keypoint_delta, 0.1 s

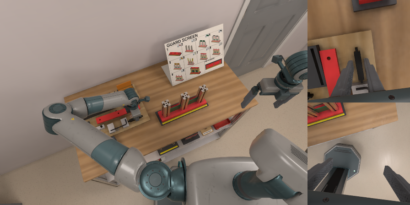R 434 706 352, 0 100 0, 100 0 -1, 128. L -139 1049 449, 0 100 0, 39 0 -92, 27. Base. Camera 1084, -3 89 46, 100 3 0

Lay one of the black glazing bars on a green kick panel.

R500500500 L499511500501500500501500500 B500500500
